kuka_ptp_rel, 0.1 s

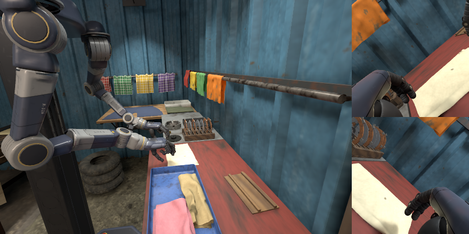R joints -17 -14 -31 82 -77 -34 83, 369 35 878, 42 9 -90, 87 24 43, 41, tips 15 19 124, 24 75 125, 6 75 125, -10 40 66, -21 39 59. L joints -60 -46 24 88 62 23 -30, 357 243 876, 48 -9 -87, -86 16 -49, 41, tips 14 -19 124, 23 -74 125, 6 -75 125, -10 -40 66, -22 -40 59. Torso joints 765. Base. Camera 360 -689 1290, 8 95 -29, 99 -10 -5

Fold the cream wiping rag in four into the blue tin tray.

R: PTP_REL {A1 -0.58, A2 0.90, A3 1.86, A4 1.92, A5 10.50, A6 1.12, A7 -11.58}
R: GRIP(44.7)
R: SET_index({index_x 0.0, index_y 0.9, index_z 0.0})
L: PTP_REL {A1 -2.25, A2 -2.22, A3 1.05, A4 1.05, A5 -0.39, A6 -0.64, A7 2.27}
L: GRIP(42.8)
